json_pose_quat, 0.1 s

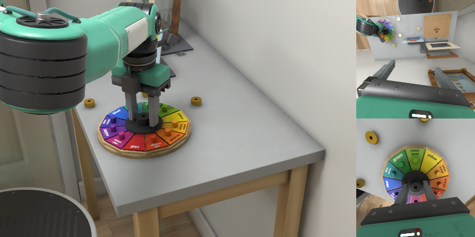R 449 -223 836, 0 0 -100, 80 -61 0, 41. L 516 86 1308, 0 0 -100, 0 100 0, 110. Camera 425 -1093 1383, 9 84 -54, 99 -13 -2
{"right": {"position": [0.449, -0.223, 0.836], "rotation": [0.001, 0.896, 0.444, -0.003], "gripper": 0.041}, "left": {"position": [0.516, 0.086, 1.308], "rotation": [0.001, 0.000, -1.000, -0.001], "gripper": 0.110}}

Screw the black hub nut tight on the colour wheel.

{"right": {"rotation": [0.000, 0.752, 0.659, -0.002]}, "left": {"rotation": [0.000, 0.000, -1.000, 0.000]}}
